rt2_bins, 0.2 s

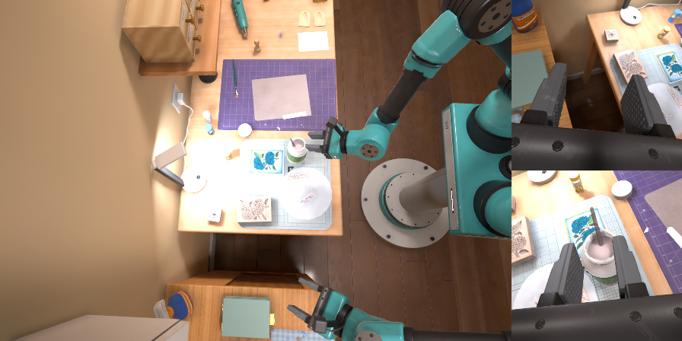R 667 -5 197, 88 -13 -46, -15 -99 0, 32. L 692 445 351, 83 -31 -46, -34 -94 0, 56. Camera 755 340 1118, 9 -25 -97, -99 -9 -7

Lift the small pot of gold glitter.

0 111 131 140 128 128 128 168 128 128 128 128 128 128 103
